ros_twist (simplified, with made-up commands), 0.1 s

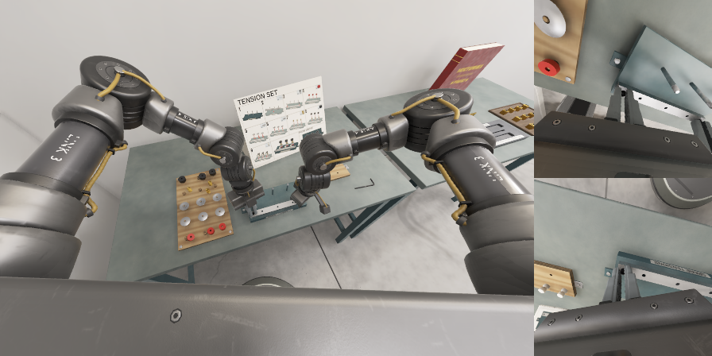R 464 -123 44, 22 -2 -97, -69 70 -18, 8. L 404 64 43, -20 -17 -97, 54 -84 4, 8. Base. Camera 123 2 644, 59 2 -81, 3 -100 0

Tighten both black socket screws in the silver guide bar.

right_twist: {linear: {x: 0.004, y: 0.001, z: 0.000}, angular: {x: 0.00, y: -0.04, z: -0.20}}
right_gripper: {position: 0.000}
left_twist: {linear: {x: 0.000, y: 0.000, z: 0.000}, angular: {x: -0.03, y: -0.03, z: -0.24}}
left_gripper: {position: 0.000}
cmd_vel: {linear: {x: 0.000, y: 0.000}, angular: {z: 0.00}}
